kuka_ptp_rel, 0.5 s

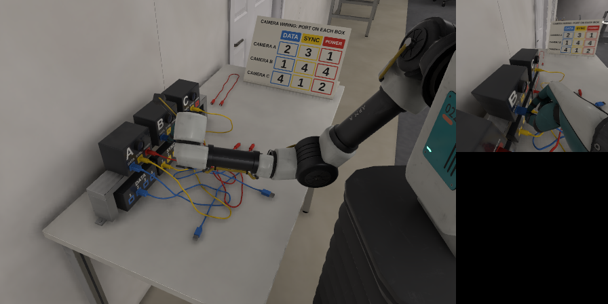R joints 21 13 78 -38 -84 126, 535 -472 137, 55 -30 -78, -45 -89 2, 0, tips 14 36 124, 16 54 125, 6 44 73, -10 41 64, -21 39 58. Torso joints 452. Base. Camera 398 350 722, -3 -79 -62, -100 3 1

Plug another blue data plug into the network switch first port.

PTP_REL {A1 -0.23, A2 0.03, A3 0.78, A4 0.04, A5 -0.40, A6 -0.25}
GRIP(10.2)
SET_thumb({thumb_x 0.2, thumb_y -1.8, thumb_z -0.2})
SET_index({index_x -0.9, index_y 1.6, index_z -0.1})
SET_ring({ring_x 0.0, ring_y 0.0, ring_z 0.9})
SET_little({little_x -0.2, little_y -0.1, little_z 1.0})
